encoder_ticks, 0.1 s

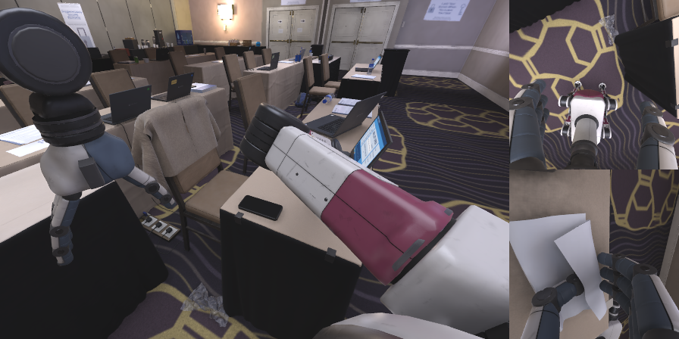R joints 113 2 -61 86 -136 55 -91, 415 -614 19, -47 -24 -85, -76 -39 53, 9, tips 0 -11 142, 23 14 145, 0 16 146, -23 14 145. L joints 141 10 74 90 123 83 -17, 531 -21 269, 0 0 -100, 0 -100 0, 126, tips 0 76 145, 23 -74 147, 0 -74 147, -23 -74 147. Torso joints 124. Camera 218 -53 521, 67 -50 -55, -60 -80 0
3332,2076,1354,3022,500,2674,1009,9,0,-11,142,23,14,145,0,16,146,-23,14,145,3649,2165,2894,3075,3453,2987,1856,126,0,76,145,23,-74,147,0,-74,147,-23,-74,147,124

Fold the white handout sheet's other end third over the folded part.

3324,2073,1352,3015,497,2678,1019,4,0,-10,142,23,12,145,0,11,145,-23,11,146,3649,2164,2894,3073,3453,2987,1855,126,0,76,145,23,-74,147,0,-74,147,-23,-74,147,124
